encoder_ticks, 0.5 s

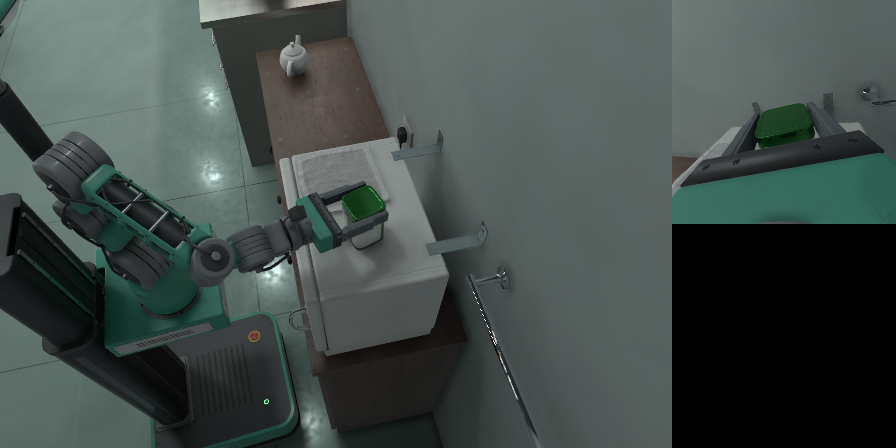R joints 46 -35 43 111 -59 -10 -25, 556 -96 1247, 97 22 -10, 22 -98 0, 77. Torso joints 541. Camera 367 -656 2020, 11 56 -82, 96 -27 -5
2566,1654,2542,3311,1376,1934,1760,77,541

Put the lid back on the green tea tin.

2565,1658,2550,3315,1374,1926,1746,68,540
